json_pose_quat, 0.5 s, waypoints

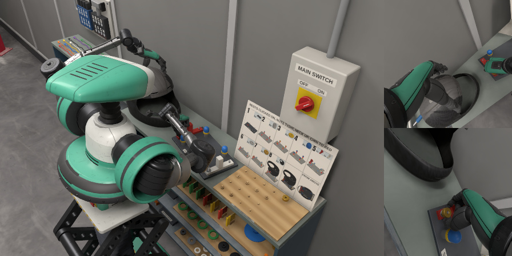R 485 213 42, 9 -15 -99, 86 51 0, 12, tips 8 27 124, 17 64 125, 6 45 63, -10 41 57, -22 41 52. L 465 379 311, -1 1 -100, -99 16 1, 96, tips 15 12 123, 21 -106 124, 4 -106 125, -13 -107 122, -28 -104 102. Base. Camera -300 -809 1095, 50 60 -62, 76 -65 0
{"right": {"position": [0.485, 0.213, 0.042], "rotation": [0.074, 0.491, 0.867, -0.044], "gripper": 0.012, "thumb": [0.008, 0.027, 0.124], "index": [0.017, 0.064, 0.125], "middle": [0.006, 0.045, 0.063], "ring": [-0.010, 0.041, 0.057], "little": [-0.022, 0.041, 0.052]}, "left": {"position": [0.465, 0.379, 0.311], "rotation": [0.001, 0.647, -0.762, -0.005], "gripper": 0.096, "thumb": [0.015, 0.012, 0.123], "index": [0.021, -0.106, 0.124], "middle": [0.004, -0.106, 0.125], "ring": [-0.013, -0.107, 0.122], "little": [-0.028, -0.104, 0.102]}, "base": [0.000, 0.000, 0.000]}

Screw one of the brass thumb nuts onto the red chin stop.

{"right": {"position": [0.484, 0.213, 0.043], "rotation": [0.074, 0.491, 0.867, -0.045], "gripper": 0.023, "thumb": [0.014, 0.021, 0.124], "index": [0.015, 0.073, 0.125], "middle": [0.006, 0.044, 0.071], "ring": [-0.010, 0.040, 0.064], "little": [-0.021, 0.039, 0.057]}, "left": {"position": [0.464, 0.379, 0.311]}}
